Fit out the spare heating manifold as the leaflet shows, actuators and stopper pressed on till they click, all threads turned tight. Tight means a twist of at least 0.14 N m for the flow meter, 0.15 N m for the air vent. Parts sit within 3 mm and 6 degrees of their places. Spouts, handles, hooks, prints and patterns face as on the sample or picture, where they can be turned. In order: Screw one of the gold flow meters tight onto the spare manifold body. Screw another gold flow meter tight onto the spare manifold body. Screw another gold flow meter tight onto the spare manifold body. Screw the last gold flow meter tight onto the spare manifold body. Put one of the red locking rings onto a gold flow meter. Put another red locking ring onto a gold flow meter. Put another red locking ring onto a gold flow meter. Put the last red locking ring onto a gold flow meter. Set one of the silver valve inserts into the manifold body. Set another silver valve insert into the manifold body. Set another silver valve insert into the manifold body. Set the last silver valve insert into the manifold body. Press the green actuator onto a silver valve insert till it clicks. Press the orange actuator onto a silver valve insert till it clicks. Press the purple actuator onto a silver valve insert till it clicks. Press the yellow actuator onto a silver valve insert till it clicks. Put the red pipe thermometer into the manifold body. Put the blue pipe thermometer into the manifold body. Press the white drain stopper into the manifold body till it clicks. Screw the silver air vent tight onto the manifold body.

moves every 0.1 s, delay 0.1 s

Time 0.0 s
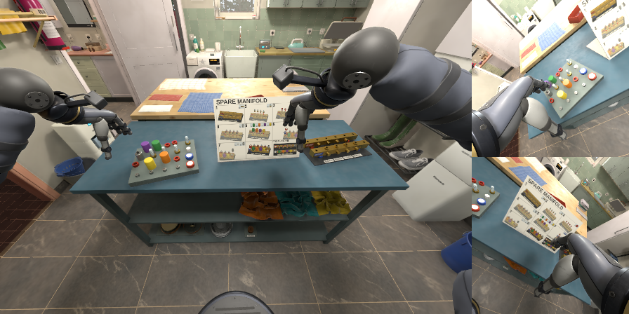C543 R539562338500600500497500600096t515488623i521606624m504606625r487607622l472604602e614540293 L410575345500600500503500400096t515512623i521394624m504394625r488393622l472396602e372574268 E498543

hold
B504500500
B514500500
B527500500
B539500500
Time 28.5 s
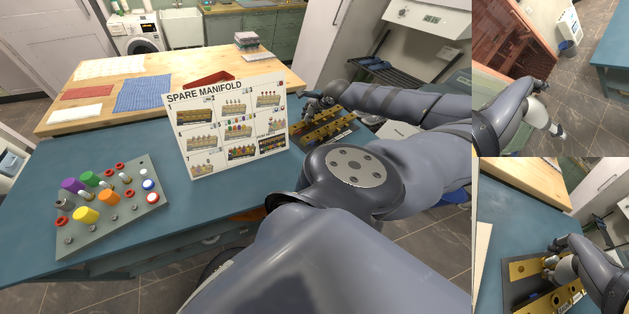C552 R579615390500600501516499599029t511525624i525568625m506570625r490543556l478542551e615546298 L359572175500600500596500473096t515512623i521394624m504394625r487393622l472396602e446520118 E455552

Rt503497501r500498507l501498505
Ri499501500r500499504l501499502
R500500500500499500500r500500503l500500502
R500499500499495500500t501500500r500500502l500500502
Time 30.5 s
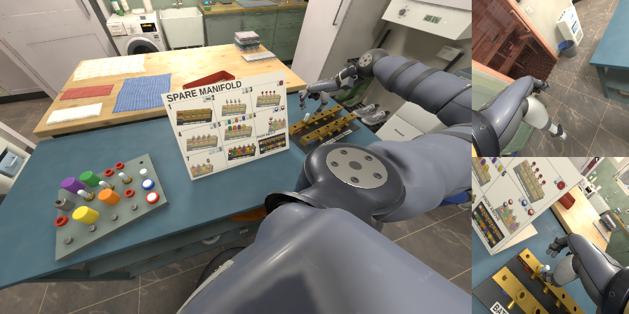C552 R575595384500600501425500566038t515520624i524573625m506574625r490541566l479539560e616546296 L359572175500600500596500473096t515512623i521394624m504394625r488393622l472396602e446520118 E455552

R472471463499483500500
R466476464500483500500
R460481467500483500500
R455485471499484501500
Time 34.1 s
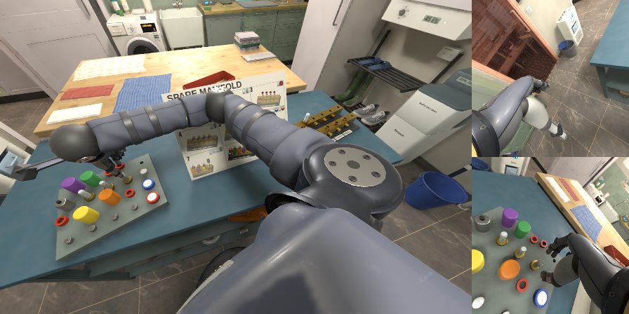C552 R405605318500600500437500578038t515520624i524573625m506574625r490541566l479539560e490564342 L359572175500600500596500473096t515512623i521394624m504394625r487393622l472396602e446520118 E455552

R500507501
R501503501
hold
hold
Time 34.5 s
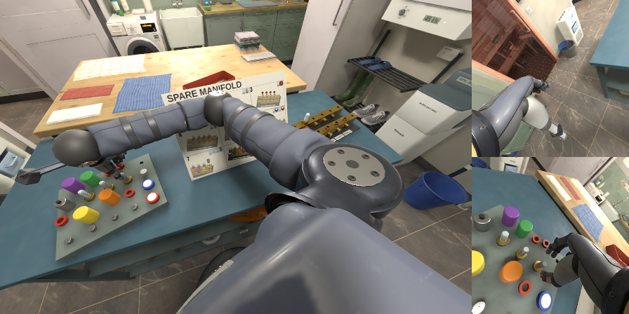C552 R404608318500600500438500578038t515520624i524573625m506574625r490541566l479539560e489566341 L359572175500600500596500473096t515512623i521394624m504394625r487393622l472396602e446520118 E455552

R500505500
R500510500
R500517500e502506500
R500520501e502507500
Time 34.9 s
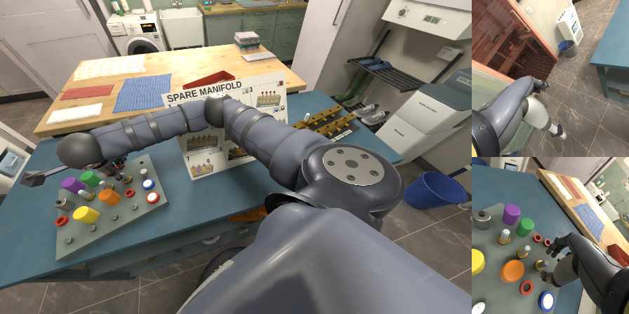C552 R404610318501600500438500578038t515520624i524573625m506574625r490541566l479539560e489567340 L359572175500600500596500473096t515512623i521394624m504394625r487393622l472396602e446520119 E455552

R500519501
R500517500t500504500i500497500m500496500
R501512500t500505500i500496500m500495500
R501508500t500505500i500496500m500495500
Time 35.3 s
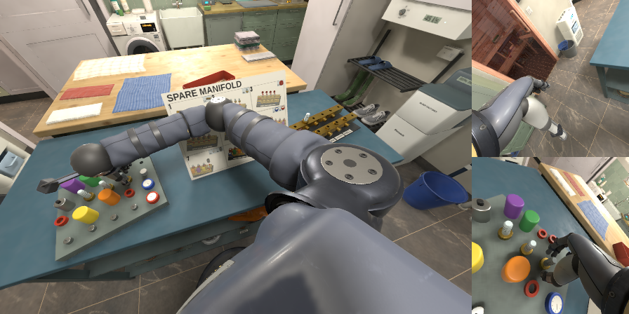C552 R404619318501600500437500578034t515522624i524572625m506571625r490541566l479539560e490570340 L359572175500600500596500473096t515512623i521394624m504394625r488393622l472396602e446520118 E455552

R500504500t500505500i500496500m500495500
R500502500t500504500i500496500m500495500
Rt500504500i500496500m500495500
Rt500499500i500496500m501500500
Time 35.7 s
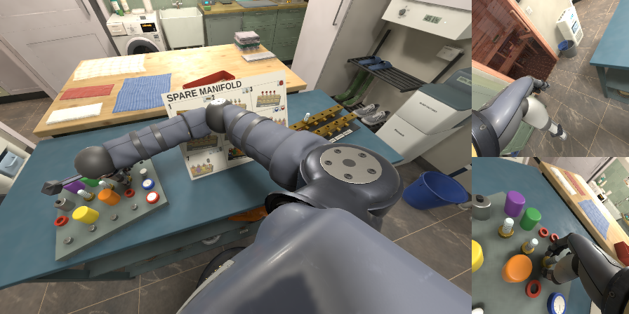C552 R404620318500600500437500578024t515527625i524567625m506566626r490541566l479539560e490571340 L359572175500600500596500473096t515512623i521394624m504394625r487393622l472396602e446520118 E455552

Rt500504499i500499500m500499499l500500499
Rt501509497i500499499m500497498r500500498l500501498
Rr500500497l501500497
R500494500t501508498i499497499l501500497
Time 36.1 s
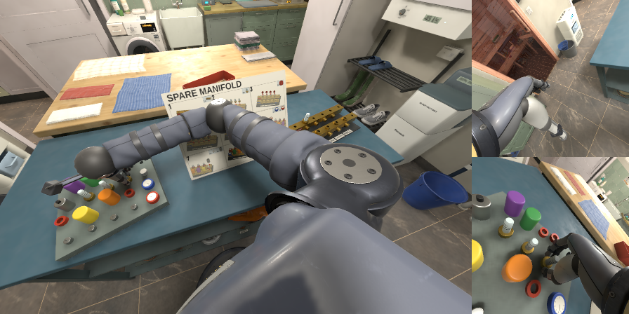C552 R404620318500600500437500578023t515528624i524566625m506565625r490541566l479539559e490571340 L359572175500600500596500473096t515512623i521394624m504394625r487393622l472396602e446520118 E455552

R501486500m500496499r500500497
R507476501500499501500t500507499i499496499r500500497l500500497
R516469502500497501500m500495499e514484513
R529466504500495500500r499500497l500500498e523481518
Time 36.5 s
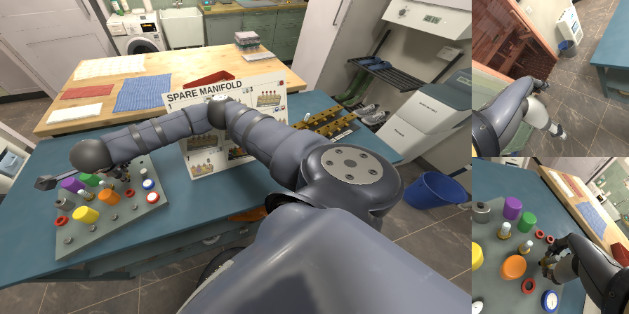C552 R407613318500600500437500577022t515529624i523567625m506565625r491540561l479539555e491569341 L359572175500600500596500473096t515512623i521394624m504394625r488393622l472396602e446520119 E455552

R540467506500493499500t500509497i500496499l500501498
R546469507500492499500t500511497i500495499m500495498r500501497l500501498
R548470507500492500500
R549471507499492500500i499495499m500494498r500501498l500501499
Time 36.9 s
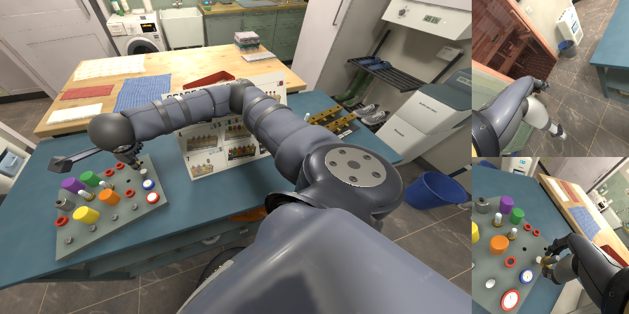C552 R424600321500600500429499570022t515529624i524566625m506565625r490541558l479540552e504562349 L359572175500600500596500473096t515512623i521394624m504394625r488393622l472396602e446520118 E455552

R549472508499491499500l500501499e551484515
R550473510500490499500
R550475511500490500500t501510498r500501499l500501499
R550478514500490500500
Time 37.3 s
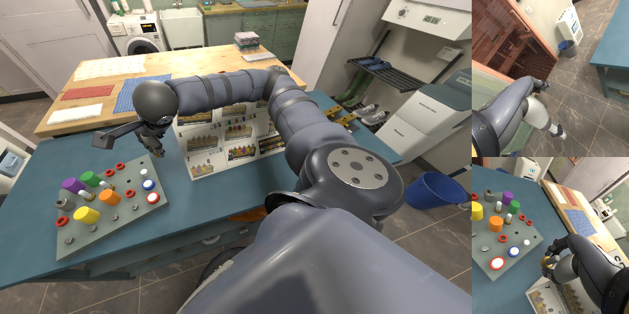C552 R445588324500600500420499560022t515529624i524566625m506565625r490542557l478541551e526557356 L359572175500600500596500473096t515512623i521394624m504394625r487393622l472396602e446520118 E455552

R550480518500490499500
R550485522499491499500
R550489525499492499500
R550493526500494500500
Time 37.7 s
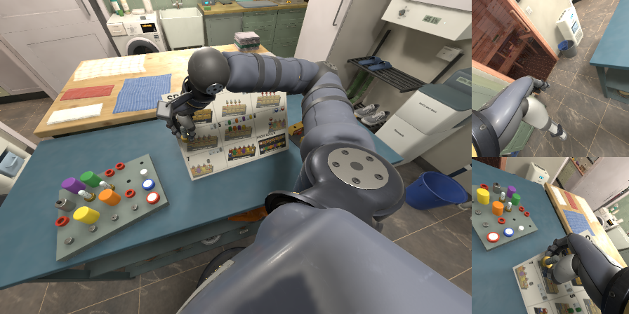C552 R467581333500600500413500549022t515529624i524566625m506565625r490542556l478542551e556553355 L359572175500600500596500473096t515512623i521394624m504394625r487393622l472396602e446520118 E455552

R550495525500496500500
R551497523
R552498522
R553500521500501500500e552493452
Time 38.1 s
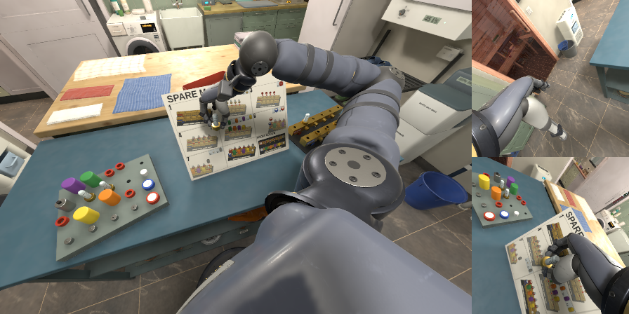C552 R488579343500600500410500544022t515529624i524566625m506565625r490542556l478542551e585551341 L359572175500600500596500473096t515512623i521394624m504394625r488393622l472396602e446520118 E455552

R553501520500503500500
R553502519500504500500
R554503518500505499500
R554504517500505499500e526500452
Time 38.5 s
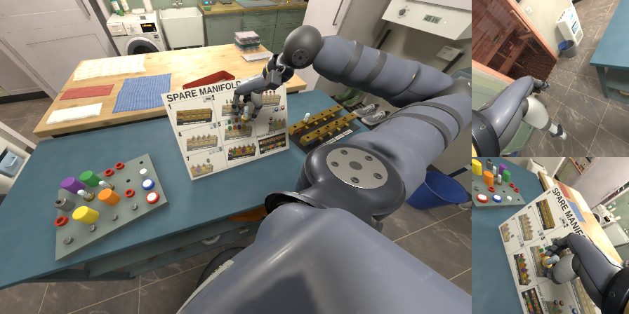C552 R511579352499600500412499548022t515529624i524566625m506565625r490542556l478542551e606547319 L359572175500600500596500473096t515512623i521394624m504394625r488393622l472396602e446520118 E455552

R554504516500506499500
R554504517500507499500
R553504518500508500500
R552503519500509500500
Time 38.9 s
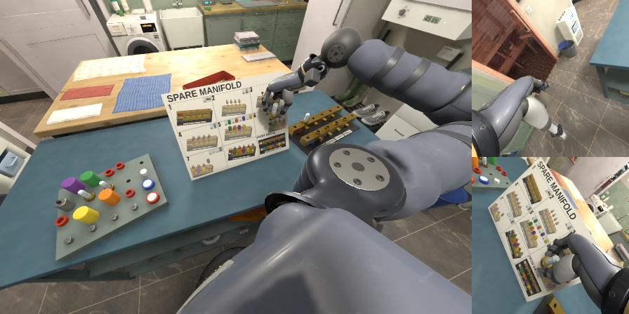C552 R535581359500600500417500556022t515529624i524566625m506565625r490542556l478542551e615547299 L359572175500600500596500473096t515512623i521394624m504394625r488393622l472396602e446520118 E455552

R552504520500509499500e505505478
R551505522500508499500
R550506525500508500500
R548509528500508500500
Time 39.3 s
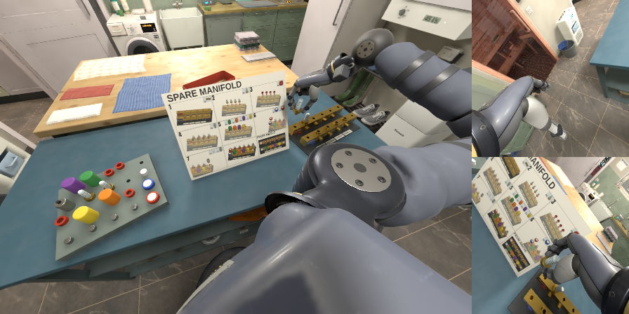C552 R558583368500600500425500566022t515529624i524566625m506565625r490542556l478542551e618549288 L359572175500600500596500473096t515512623i521394624m504394625r488393622l472396602e446520119 E455552

R545513531500507499500
R541519533500506499500
R537524533500506499500
R532527532501505499500
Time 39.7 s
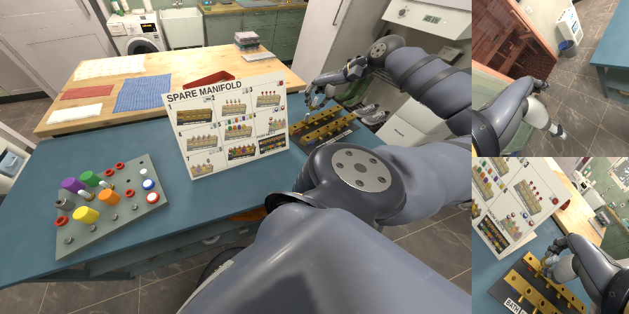C552 R575588380500600499432500573022t515529624i524566625m506565625r490542556l478542551e617549290 L359572175500600500596500473096t515512623i521394624m504394625r488393622l472396602e446520119 E455552

R528528530501504500500
R522527526501503500500e495511519 Le500500500
R518526522501502499500
R512523516
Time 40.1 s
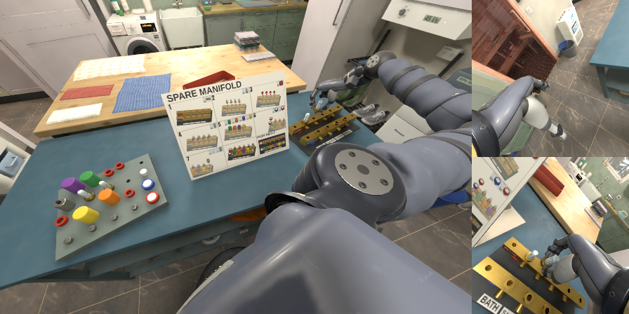C552 R588602394500600500437500577022t515529624i524566625m506565625r490542556l478542551e615553298 L359572175500600500596500473096t515512623i521394624m504394625r487393622l472396602e446520118 E455552

R508519510500501500500
R503514504500501500500
R501510501
R499506500
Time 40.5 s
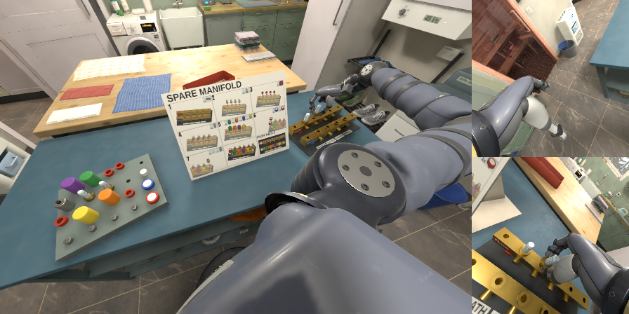C552 R591609397500600500437500578022t515529624i524566625m506565625r490542556l478542551e614555302 L359572175500600500596500473096t515512623i521394624m504394625r488393622l472396602e446520118 E455552

R499503500
hold
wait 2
R501500500t501517495i499493498m499492497
R502502500t502521493i499490498m499489496
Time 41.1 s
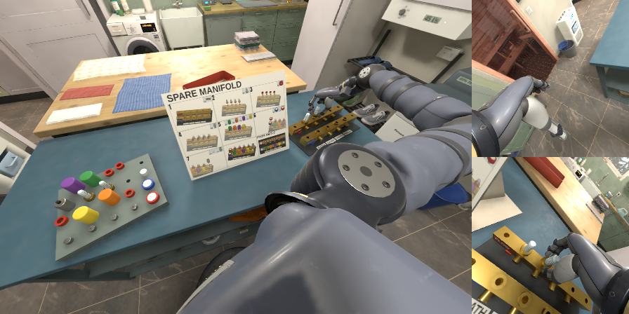C552 R591611398500600500437500578022t515529624i524566625m506565625r490542556l478542551e614555302 L359572175500600500596500473096t515512623i521394624m504394625r488393622l472396602e446520118 E455552

R501504500i499490497r499501500
R500505500t501522493i499489497
R500505500
R500505500i498489497
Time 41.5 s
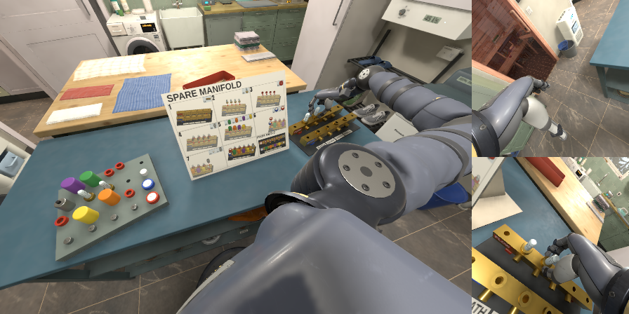C552 R592612398500600500437500578020t515530624i524566625m505564625r490543556l478542551e614556302 L359572175500600500596500473096t515512623i521394624m504394625r488393622l472396602e446520118 E455552

R500504500
hold
hold
hold
R501501502t501511497i499495499m500494498
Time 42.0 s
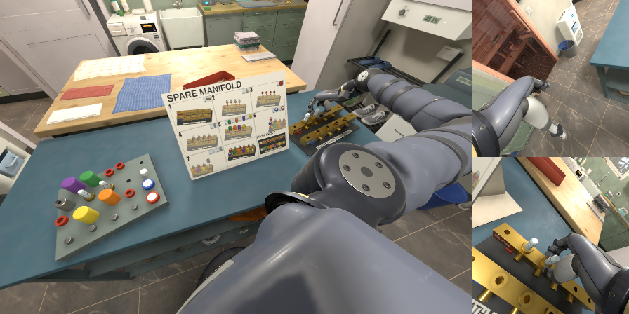C552 R592614398500600500437500578020t515530624i524565625m505564625r490543556l478542551e614556303 L359572175500600500596500473096t515512623i521394624m504394625r488393622l472396602e446520119 E455552

R501500505t500501500i500501500m500500501
R501500511t500499500i500502500m500502500
R501500515t499499500
R497501506t498502499i500501500
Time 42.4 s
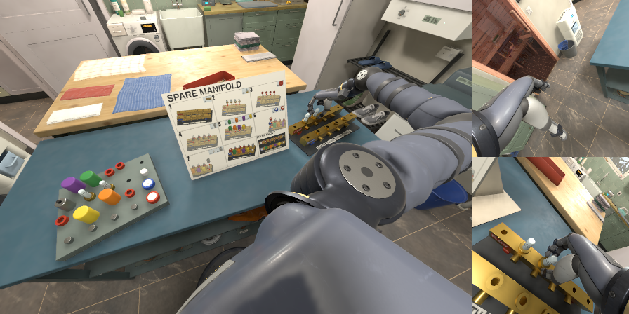C552 R592614400500600500438500578027t517524625i524567625m505565625r489543556l478542551e613556305 L359572175500600500596500473096t515512623i521394624m504394625r487393622l472396602e446520119 E455552

R492501493i500499500m500501500
R487500490t500507499
R484499492t503507499
R492499489t504508499
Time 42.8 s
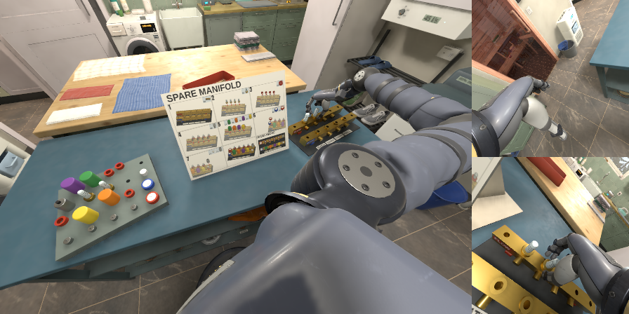C552 R589614398500600500437500578030t512522625i524566625m505566625r489543556l478542551e613556304 L358572175500600500596500473096t515512623i521394624m504394625r488393622l472396602e445520119 E455552

R504500486t503509498 L499500501
R513501494t501503499
R515500506t500498500r500499502l500499501
R518501511
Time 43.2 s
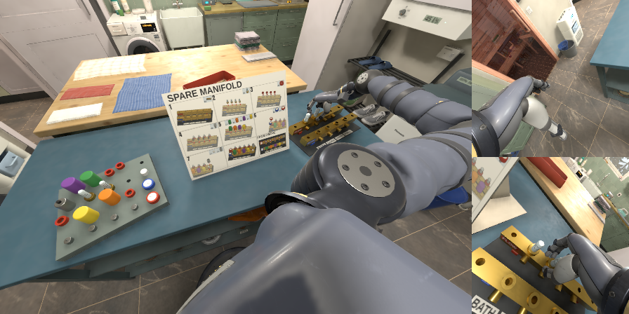C552 R591614395500600500437500578024t515530623i524566625m506572627r490543556l478542551e615555300 L359572175500600500596500473096t515512623i521394624m504394625r487393622l472396602e446520119 E455552

R517502511t499497501m500494498l500500501
R506502513m500495499r500500502l501500501
R493501514i499494499m500499500l501500501
R488500504m500501500
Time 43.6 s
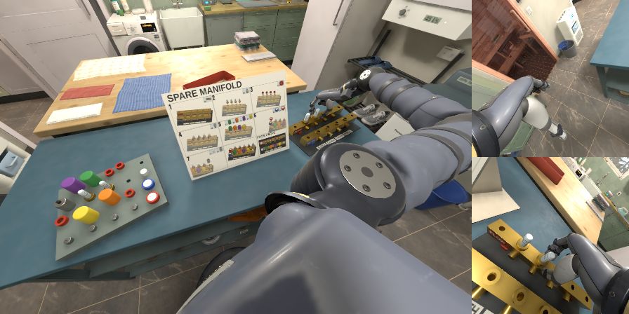C552 R594614400500600500437500578025t515527624i524567625m506565625r490542559l478541552e613556305 L359572175500600500596500473096t515512623i521394624m504394625r488393622l472396602e446520118 E455552

R488500491i500499500r500499503l500500502
R486500489t503503500i500501500r500500502
R484500492r500499501
R492500489t505506499r500499501l500499501
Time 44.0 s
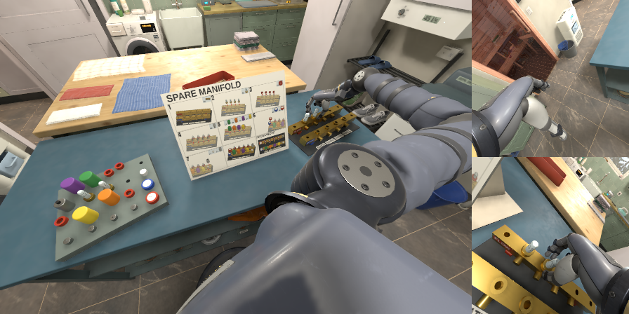C552 R589614399500600500438500578029t511523625i524566625m506567625r490541561l478541554e613555304 L358572175500600500596500473096t515512623i521394624m504394625r487393622l472396602e445520119 E455552

R503500485t504507499
R512500494t501503499l501499502
R516500506t499500500r500500502
R519501511t499498500m500496499
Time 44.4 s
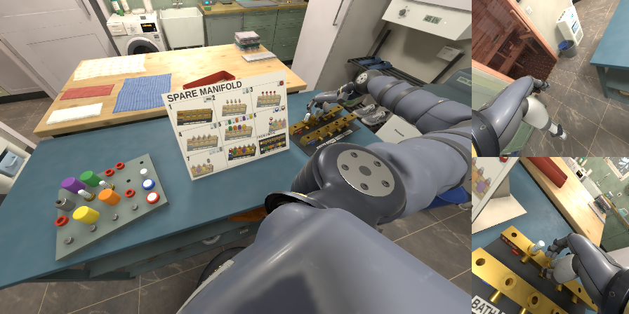C552 R590614395500600500437500578026t516528624i524566625m506571626r490541562l478540556e615555300 L359572175500600500596500473096t515512623i521394624m504394625r487393622l472396602e446520119 E455552

R518502512m500494499r500500501l500500501
R506502513m500495499
R492502514i499495499m500499500
R487500504m500501500
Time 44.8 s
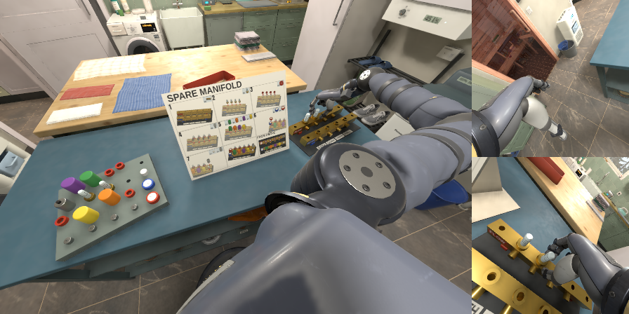C552 R594614400500600500437500578025t515527624i524568625m506565625r490541564l478540557e613556305 L359572175500600500596500473096t515512623i521394624m504394625r487393622l472396602e446520118 E455552

R489499491i500499500r500500501l501500501e504501490
R486499489t502504500e504502489
R483499492t504505500
R491500489t504506500i500501500
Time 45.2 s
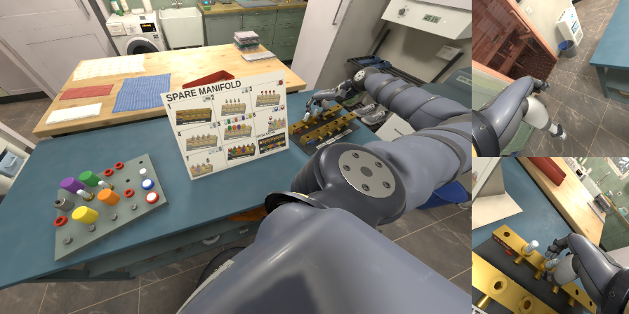C552 R589614398500600500437500578030t513522625i524566625m506566625r490541565l479540558e613556304 L358572175500600500596500473096t515512623i521394624m504394625r487393622l472396602e445521119 E455552

R504501485t503508499
R513500494t501503499 L500500500
R516501505t500499500
R519502511t499498500
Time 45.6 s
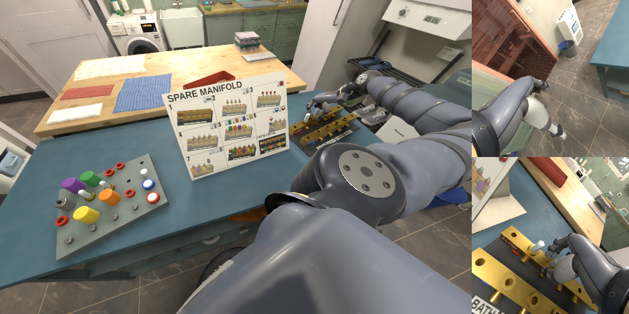C552 R590614395500600500437500578025t516529624i524567625m506571626r490541565l479540558e615556300 L359572175500600500596500473096t515512623i521394624m504394625r487393622l472396602e446520119 E455552

R519502510m500495499
R510501507i499497500m500496499 L501499501
R500501505m500499500
R497501503i499494499m500501500
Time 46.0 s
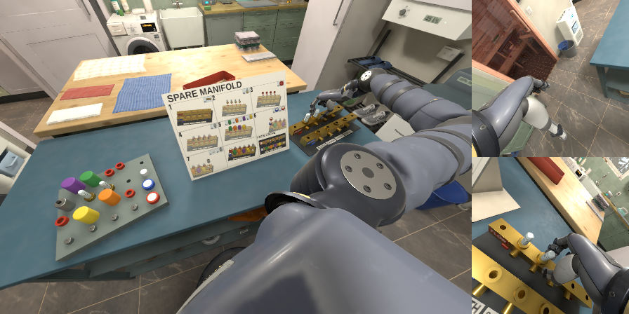C552 R595614399500600500437500578027t515527624i524571626m506566625r490541565l479540558e613557303 L359572175500600500596500473096t515512623i521394624m504394625r488393622l472396602e446520118 E455552

Ri499495499
hold
L500500500
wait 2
R496501505
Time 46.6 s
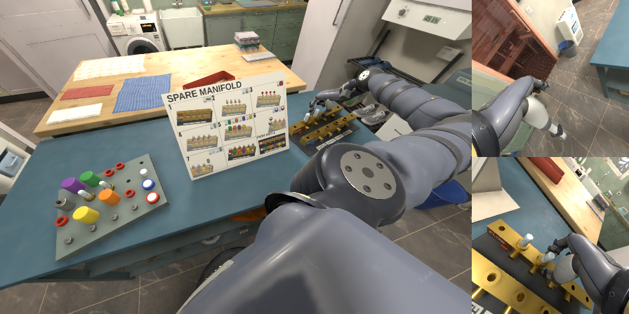C552 R594614400500600500437500578025t515527624i523567625m506567625r490541565l479540558e613557305 L359572175500600500596500473096t515512623i521394624m504394625r488393622l472396602e446520118 E455552

R492501509i500496499
R491500501i500499500
R491500490i501502501
R486500489
